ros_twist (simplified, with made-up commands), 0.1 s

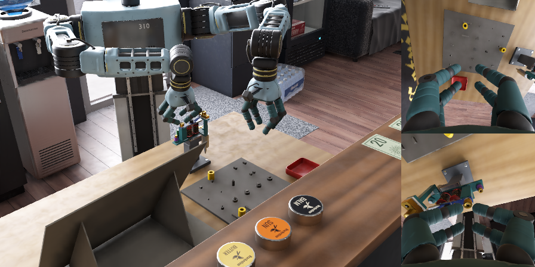R 343 116 976, -20 -5 -98, 27 -96 0, 12, tips 19 -15 109, 19 14 109, -19 14 109, -19 -14 109. L 558 318 1059, 0 -1 -100, -72 -69 0, 24, tips 19 20 131, 19 -20 131, -19 -20 131, -19 20 131. Base. Camera 1593 21 1639, -86 11 -49, 14 99 -3

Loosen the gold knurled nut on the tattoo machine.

right_twist: {linear: {x: 0.011, y: 0.044, z: 0.002}, angular: {x: -0.01, y: -0.02, z: -2.09}}
right_gripper: {position: 0.012}
right_thumb: {thumb_x: 0.000, thumb_y: 0.000, thumb_z: 0.000}
right_index: {index_x: 0.000, index_y: 0.000, index_z: 0.000}
right_middle: {middle_x: 0.000, middle_y: 0.000, middle_z: 0.000}
right_ring: {ring_x: 0.000, ring_y: 0.000, ring_z: 0.000}
left_twist: {linear: {x: 0.000, y: 0.000, z: 0.000}, angular: {x: 0.00, y: 0.00, z: 0.00}}
left_gripper: {position: 0.024}
left_thumb: {thumb_x: 0.000, thumb_y: 0.000, thumb_z: 0.000}
left_index: {index_x: 0.000, index_y: 0.000, index_z: 0.000}
left_middle: {middle_x: 0.000, middle_y: 0.000, middle_z: 0.000}
left_ring: {ring_x: 0.000, ring_y: 0.000, ring_z: 0.000}
cmd_vel: {linear: {x: 0.000, y: 0.000}, angular: {z: 0.00}}
